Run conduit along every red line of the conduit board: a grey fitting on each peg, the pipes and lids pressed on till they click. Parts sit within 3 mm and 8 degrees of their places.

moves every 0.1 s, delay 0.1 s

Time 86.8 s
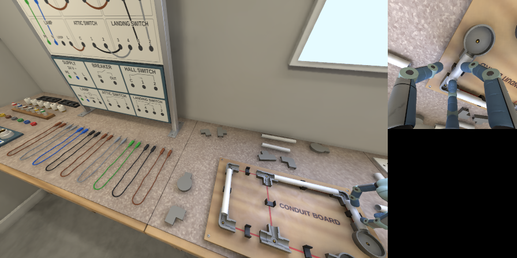C541 R626608282500600500404500530038t500472646i522514649m477514649e559514237

R520498510i504501500m498501500
R533499517i500499497m501499497
R541498521i499498497m501498497
R545498523500501500500m501498498
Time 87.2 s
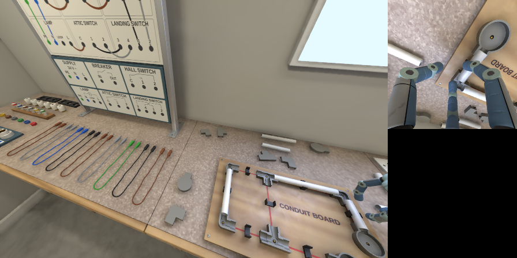C541 R637607287500600499404500530041t500472646i525515649m475515648e570518244

R546498524
R547499524i500500499
R546499524
R546498524
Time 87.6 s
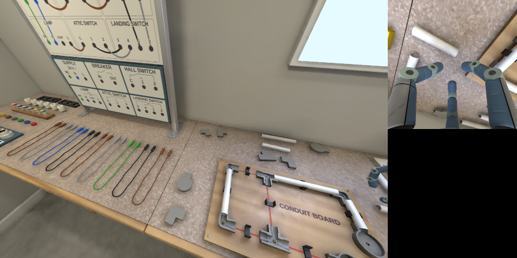C541 R657606298499600499405500530040t500472646i524514647m476514647e588529253

R544498523
R536499519
R526499514501501499500
R514499507
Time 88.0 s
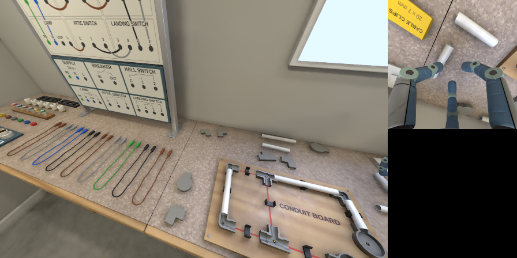C541 R674606307499600499405500530040t500472646i524514646m476514647e603543260

hold
hold
hold
R500509500t500496500i504502500m497502500
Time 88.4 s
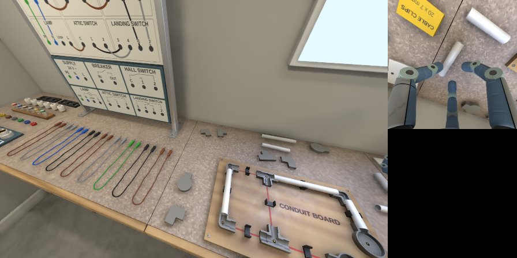C541 R677605308500600500405500531040t500472646i524514646m476514647e604544260

R500519500
R500525499i503502500
R500526499
R500520500
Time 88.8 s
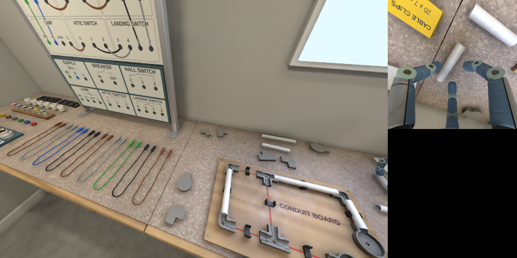C541 R677614307500600500405500531047t500469646i527516646m473515647e604545260

R500513500
R500506500
hold
Rm499501500
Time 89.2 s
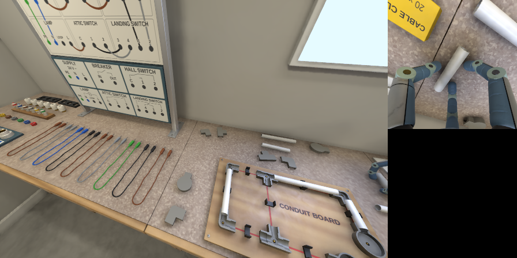C541 R677618308500600500405500531047t500468646i528516647m473515647e604545261

hold
Rt500506500i495497500m505498500
Rt500512500i490494500m510495500
Rt500512500i490494500
Rt500510500i490494500m510494500
Rt500502499i497498499m503498499
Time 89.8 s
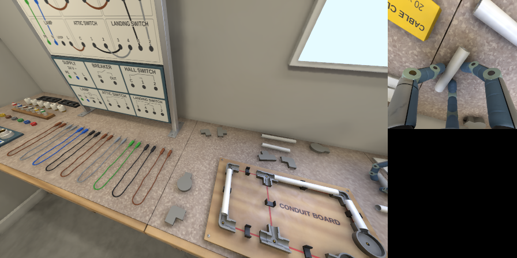C541 R677618308500600500405500531029t500479647i520512647m480512647e604545261

Rt500505497i494496496m506496496
R499500500t500506496i493495495m506495495
R496489500499502500500t500509497i492494497m507494497
R489477501498504500500t500509497i496495499m504495499
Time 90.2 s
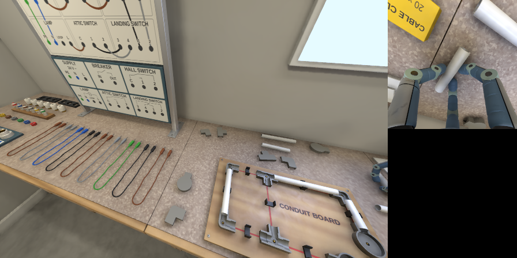C541 R676618307500600500405500531023t500479646i515510645m485510644e603544261

R471475504497510500500t500508497i495495498m505496498
R454479507495516501500
R446487507493520501500
R443494508492521501500
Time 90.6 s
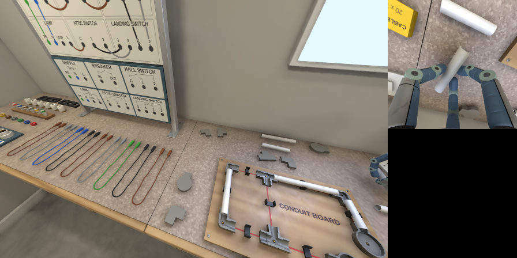C541 R662608309499600494412502548020t500479647i512510645m487510644e592535260

R441498508492521500500i498495498m501495499
R442499507493521500500
R442499507493521499500
R443499508492521499500i497495498m503496498
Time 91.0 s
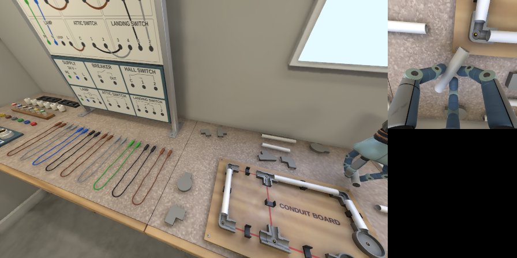C541 R636607312496599484432509573020t500479647i512510644m487510644e579529260

R442499508491521499500
R442499508491521498500
R443499508492521497500
R441499508492521497500
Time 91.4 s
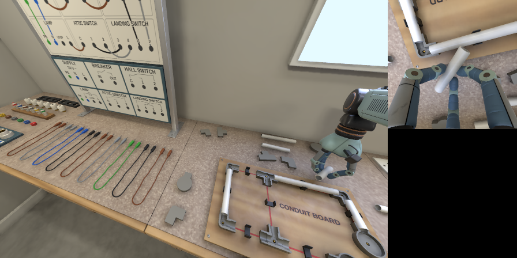C541 R610607315493596473459522588019t500479647i512510644m488510644e569526260

R442499508491520496500
R442499508491520496500
R442499508491520495500
R443499508491520495500m501495499
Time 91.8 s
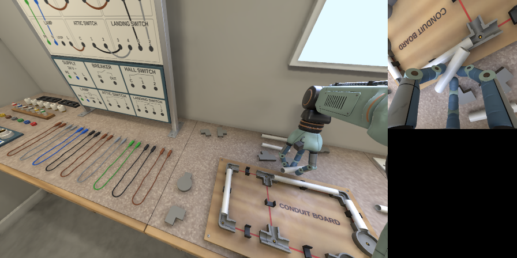C541 R585606318490592463489536593019t500479647i512510644m488510644e563526262

R442500509491520494500
R444502508491519494500
R455506506493515495500
R470509505495511497500
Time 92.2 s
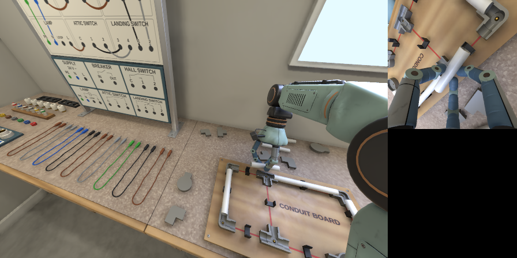C541 R560606321487588454518548586019t500479647i512510644m488510644e557528267

R484507503
R495502501
hold
hold
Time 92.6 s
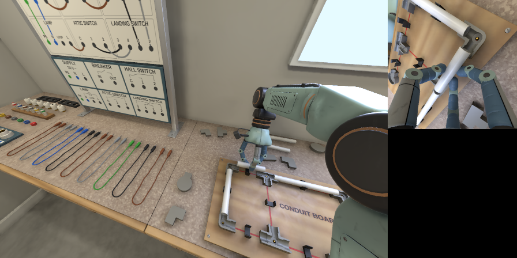C541 R554609322486587452525550583019t500479647i512510644m488510644e556530268

R499505500500501500500
R497509499
R498510499
R499511499i500497500m502496499
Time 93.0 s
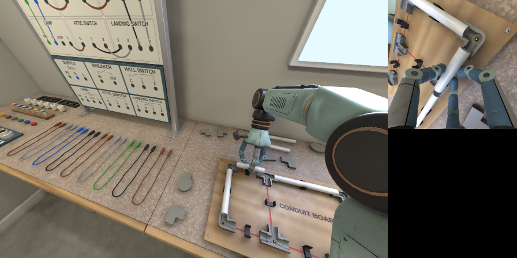C541 R553610322485587452526550583018t500478647i509508642m488510644e556530269

R500512499i503500503
R500512499i502500503
R500511498
hold
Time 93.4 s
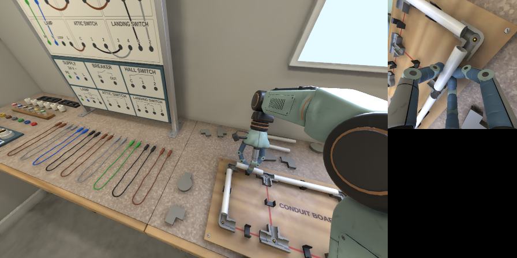C541 R553612322485587453526549583016t500474648i508504639m488506643e556530269

R500510497499500500500
hold
Rt500510497i502502503
R500506498t500503499i500500501m501500500
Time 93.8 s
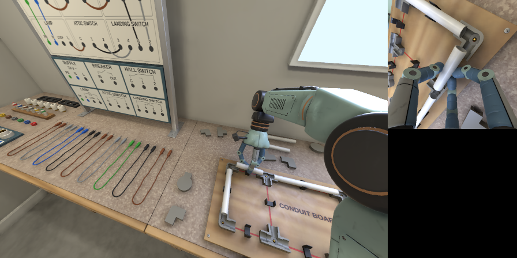C541 R553612322485587453526549583016t500474648i508504639m488506643e556530269

R500501498t500499500i501500500m499501500
R500500499t500497499i503501500m497502500
R500498500500500500500t500496499i504502500m495502500
R502490505504500499500i504502501
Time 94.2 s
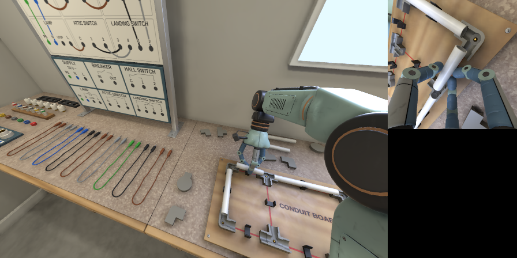C541 R553612322485587453526550583020t500472648i509505639m486507643e556530269

R503483507509500497500t500499500i503502502m495502501
R499486497516500494500t500501500i505503504m495503502
R495493486522500493500t500502500i508505505m495504502
R493499480524500492500i508506505m496504502
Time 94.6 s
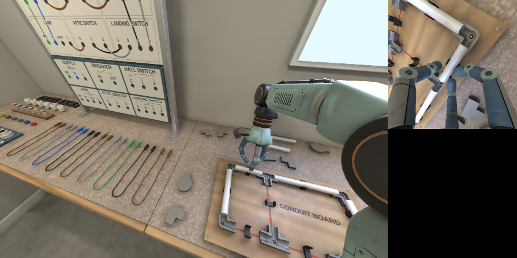C541 R553607322490595469529533590029t500470647i514507642m481510644e554521254

R494503482523500492500i507505504m497503502
R496508489517499495500t500501499
R499511496510500497500i503502501m498501501
R500512500
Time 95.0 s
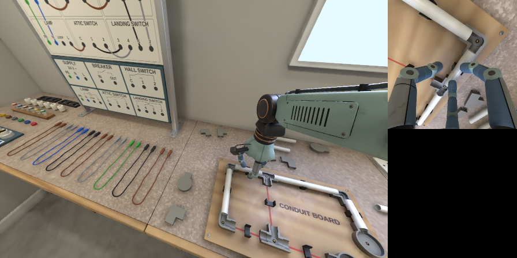C541 R551609317499600498530502595037t500472647i522513646m477513646e554514237

R500514500501500500500i502502501
R500518500
R500520500i503503503m498503502
R499520499i503504504m498504504
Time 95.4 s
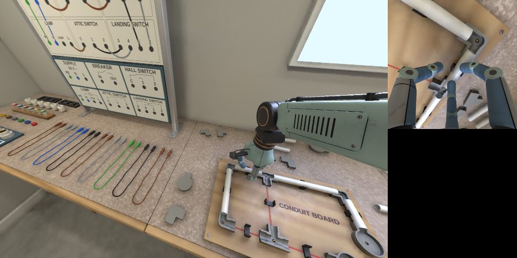C540 R552610318501600503530497595036t500472646i522511643m477511643e554514236

R499520499i504505505m498505505
Ri505506506m498506506
hold
R499519499i506507506m498507506
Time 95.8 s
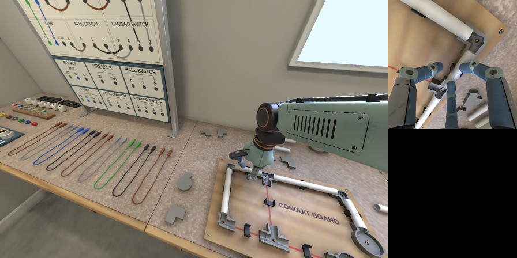C540 R552610318501600504531496595036t500472646i522511643m477511644e554514236

R499513500i506508506m497508506
R500506500i507508507m497508506
R500501501
R501497503i508507505m495508504
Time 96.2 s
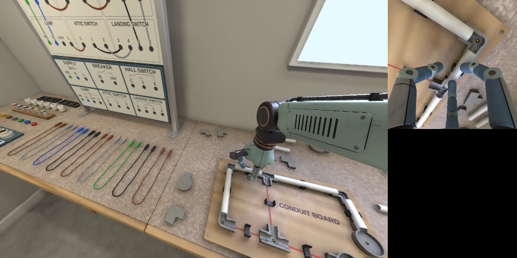C541 R552609317501600502530498595036t500472646i521513647m478513647e554513235

R508497511500500500500m495506503
R516498520502500499500m498501500
R526497530504500498500i498498498m501496497
R532497537506500498500i496495496m502495496
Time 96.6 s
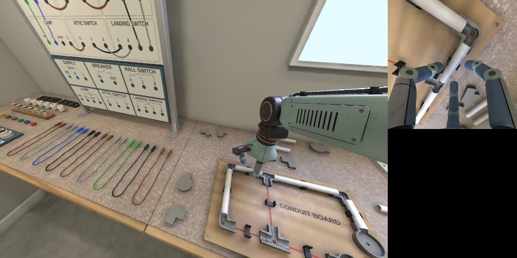C541 R556607323501600504530496595047t500472646i529519651m474519650e554515240

R535497541508500498500i495495496m502496497
R536497541508499497500
R536496541508499497500i499499499
R537496542508500497500
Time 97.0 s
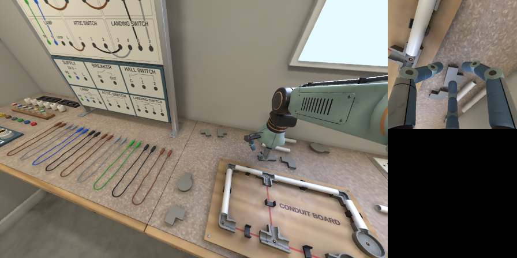C541 R572606341504599514529485594040t500472646i524514647m476514647e557519251

R536497542508500497500
R536497542509500497500
R536497542509500497500
R534497539508500497500
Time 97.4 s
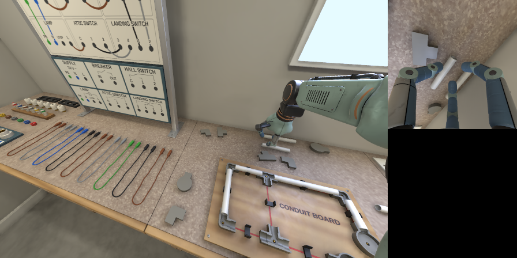C541 R588604359508596526529473592040t500472646i524514647m476514646e562526262

R528497533507500498500
R521498525505500498500
R512499513503500499500
R504500504
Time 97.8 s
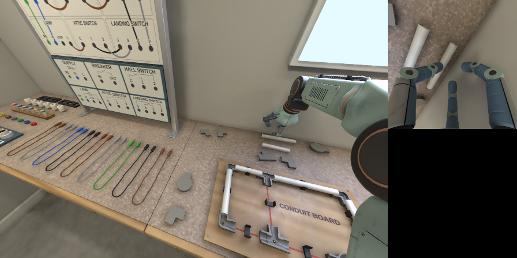C541 R599604372511594533528465590040t500472646i524514647m476514646e566532269

hold
hold
hold
hold
R501509499497500501500
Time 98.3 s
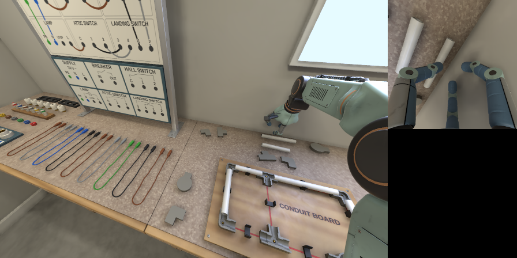C541 R600603373511593534528464589040t500472646i524514647m476514646e566532269

R502518499494500502500
R503525500492499502500
R502526499491499502500
R501520499493500502500
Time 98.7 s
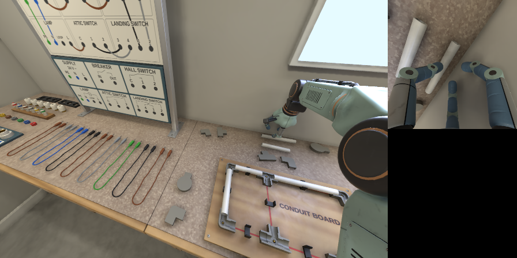C541 R600612372508596525528474592040t500472646i524514647m476514646e568538276

R500513500
R500506499499500501500
R499502498498500501500
R498502495494500501500
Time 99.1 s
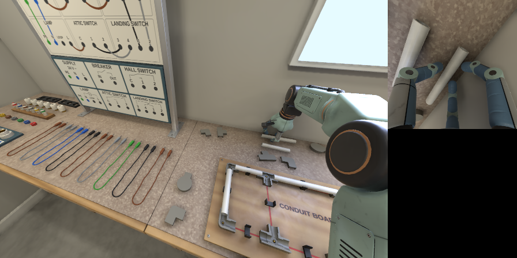C541 R600617371506598520528479594040t500472646i524514647m476514646e569540278

R497504492490500502500
R498505492488500504500
R499504494487500504500
R499503497492500503500
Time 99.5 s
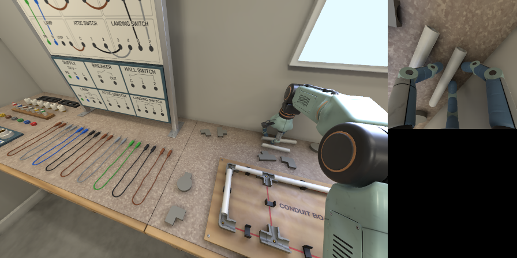C541 R599618368502600505529494596039t500473646i524514647m476514646e571547283

R499502499497500501500
hold
Ri502500500m499500500
Rt500505500i496497500m505497500
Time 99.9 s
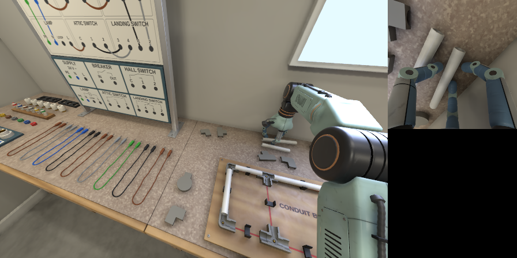C541 R599619367500600500529500596039t500472646i523514646m476514646e572549285

Rt500511500i491494500m510494500
Rt500511500
Rt500500499i499499499m502498499
Rt500502497i497498497m503497496
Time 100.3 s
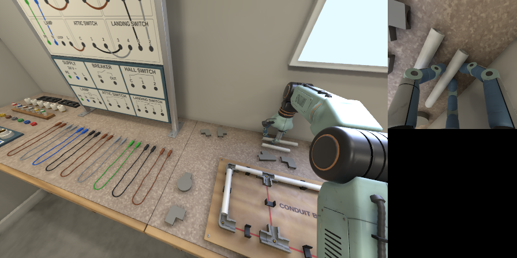C541 R599618367500600500529500596026t500479647i518511647m482511647e572549285

Rt500504497i496496496m505496496
R500499500501501500500t500507497i494495497m506495497
R499488498505501499500t500507498m504496499
R497476493509503497500i495496498m505496498
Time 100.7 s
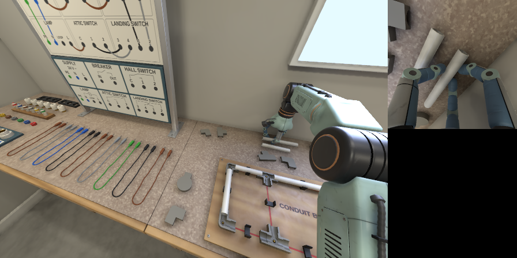C541 R599618367501600501530499596024t500478645i516510644m484510645e571546282

R490469479511512497500
R483471466511521499500t500506498
R479479456506527502500
R477490451501531505500
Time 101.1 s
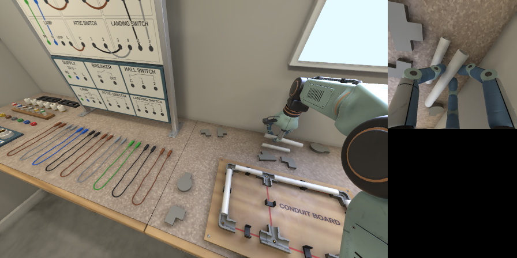C541 R594606357506599516550483585023t500478646i515510644m485510645e563527263

R476497450498533506500
R475499450497533506500
R475499450496533505500
R476500450496534505500
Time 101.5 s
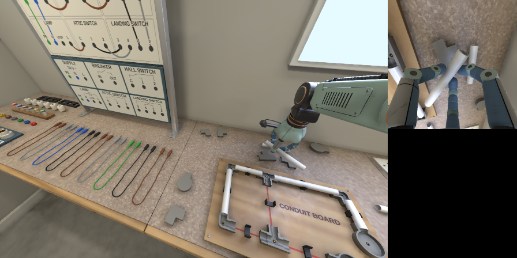C541 R583604335504599512585490552022t500478646i515510644m486510645e557517245

R476500449496534505500
R476499450496533504500
R476500451495533503500
R477503453495532503500
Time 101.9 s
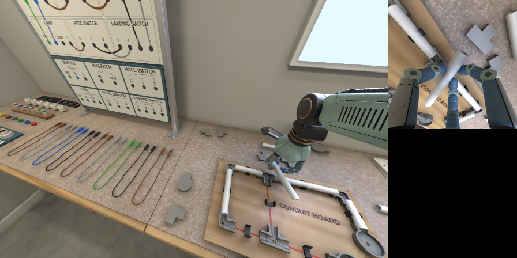C541 R573604313503600506600497504022t500478646i515510644m486510645e552512227

R482507463496525503500
R487509474497517502500
R493507487498509501500
hold
